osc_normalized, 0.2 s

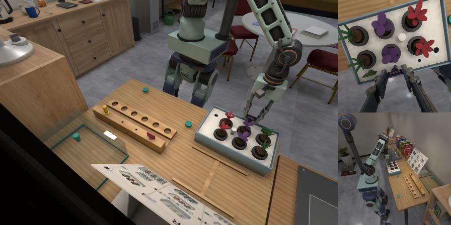R 213 471 129, 1 0 -100, 15 -99 0, 39. Camera 812 505 644, -53 -43 -73, -65 76 3

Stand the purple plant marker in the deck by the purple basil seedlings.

[-0.001, -0.005, -0.007, -0.001, 0.014, 0.000, 0.52]
